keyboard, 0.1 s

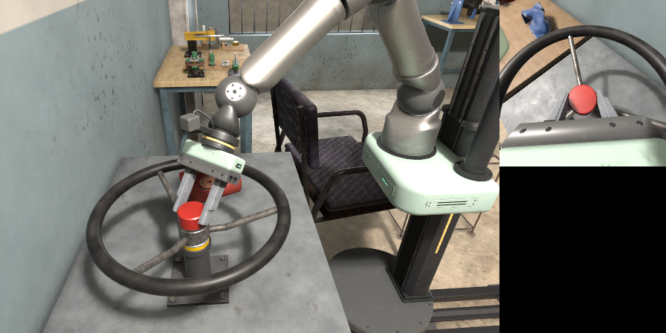R -103 404 479, -35 77 -53, -83 0 56, 50. Base. Camera 589, 0 54 84, 100 0 0

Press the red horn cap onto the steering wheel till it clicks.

> f5 x10
